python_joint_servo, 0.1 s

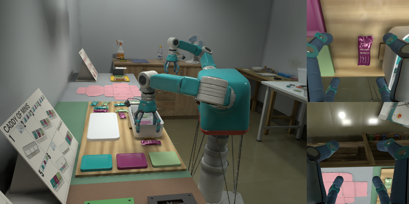R joints 98 110 -66 117 118 -104 -27, 333 -440 992, 0 0 -100, 49 87 0, 81, tips 0 -47 123, 47 0 123, 0 47 123, -47 0 123. L joints 97 101 -83 118 -72 87 9, 386 412 890, 0 0 -100, 88 -48 0, 103, tips 0 58 123, 58 0 123, 0 -58 123, -59 0 123. Torso joints 284. Base. Camera 252 1431 1323, 10 -95 -30, -99 -12 5
right.servo_j([1.709, 1.920, -1.148, 2.041, 2.054, -1.815, -0.477])
right.gripper.move(0.081)
right.move_thumb(0.000, -0.047, 0.123)
right.move_index(0.047, 0.000, 0.123)
right.move_middle(0.000, 0.047, 0.123)
right.move_ring(-0.047, 0.000, 0.123)
left.servo_j([1.687, 1.755, -1.441, 2.067, -1.265, 1.513, 0.161])
left.gripper.move(0.103)
left.move_thumb(0.000, 0.058, 0.123)
left.move_index(0.058, 0.000, 0.123)
left.move_middle(0.000, -0.058, 0.123)
left.move_ring(-0.059, 0.000, 0.123)
torso.move(0.284)
base.move(0.000, 0.000, 0.000)

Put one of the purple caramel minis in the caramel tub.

right.move_middle(0.000, 0.048, 0.123)
left.servo_j([1.669, 1.756, -1.436, 2.084, -1.273, 1.499, 0.053])
left.gripper.move(0.104)
left.move_index(0.059, 0.000, 0.123)
left.move_middle(0.000, -0.059, 0.123)
